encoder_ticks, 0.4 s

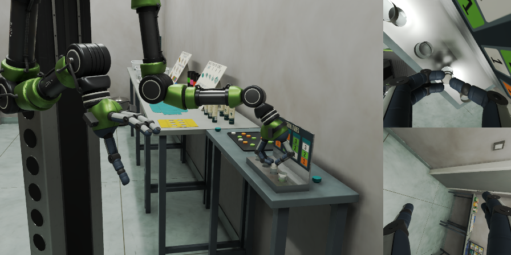R joints 9 -25 141 0 -99 0, 428 -274 230, 83 -13 -54, 53 -8 84, 126, tips 0 -75 146, 12 74 147, -12 74 147. L joints 13 0 96 12 -53 163, 537 304 53, 7 0 -100, 100 -2 7, 7, tips 0 12 129, 12 -12 132, -12 -12 130. Torso joints 768. Base. Camera 894 -847 484, -49 83 -26, 86 51 3
2147,1766,3651,2047,926,2048,126,0,-75,146,12,74,147,-12,74,147,2194,2043,3142,2184,1443,3900,7,0,12,129,12,-12,132,-12,-12,130,768,0,0,2048

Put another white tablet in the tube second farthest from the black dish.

2147,1766,3651,2047,926,2048,126,0,-75,146,12,74,147,-12,74,147,2195,2043,3143,2184,1442,3900,6,0,12,129,12,-12,131,-12,-12,130,768,0,0,2048
